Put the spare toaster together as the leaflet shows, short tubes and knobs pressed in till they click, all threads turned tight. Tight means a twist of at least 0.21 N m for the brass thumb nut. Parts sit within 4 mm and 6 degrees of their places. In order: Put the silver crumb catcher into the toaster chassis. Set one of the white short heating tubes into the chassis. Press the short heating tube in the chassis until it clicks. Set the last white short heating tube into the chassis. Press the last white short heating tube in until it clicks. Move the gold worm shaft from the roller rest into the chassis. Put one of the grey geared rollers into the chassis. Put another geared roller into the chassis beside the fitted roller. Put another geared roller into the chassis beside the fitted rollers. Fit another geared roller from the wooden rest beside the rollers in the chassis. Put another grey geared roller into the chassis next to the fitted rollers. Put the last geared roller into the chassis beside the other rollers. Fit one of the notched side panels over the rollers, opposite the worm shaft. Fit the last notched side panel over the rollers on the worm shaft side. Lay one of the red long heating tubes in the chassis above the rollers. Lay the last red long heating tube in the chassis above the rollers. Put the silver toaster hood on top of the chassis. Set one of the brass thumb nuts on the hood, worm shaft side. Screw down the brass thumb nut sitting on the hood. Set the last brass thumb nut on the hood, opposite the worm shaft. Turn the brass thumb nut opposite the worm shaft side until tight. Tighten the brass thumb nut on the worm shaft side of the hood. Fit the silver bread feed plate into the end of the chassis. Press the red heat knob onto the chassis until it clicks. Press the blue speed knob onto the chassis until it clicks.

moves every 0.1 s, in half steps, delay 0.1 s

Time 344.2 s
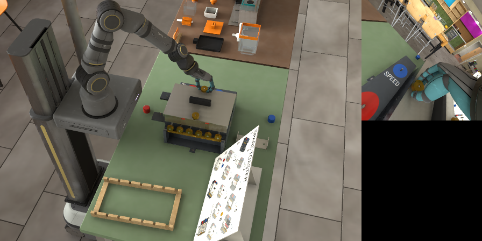C550 R517822565500600500596500474023t513521604i518558605m503557605e433722557

Rt502525491i499482494m500492496
hold
R500498498500518500500i499482494m501491497
R500498498500540500500
R500498498500560500500
R500498498500568500500t504524491m500491497
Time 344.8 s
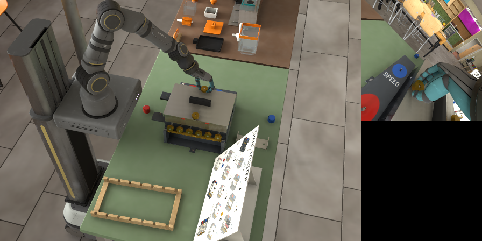C550 R517822565500600500594500466022t512522604i518557605m504556605e434723558

R500498498500572500500
R500498498500572500500t507526490i498483494
R498498498500572500500t510529488i498481493m500491496
R498498498500572500500t512532486i498480492m501490496e525530538
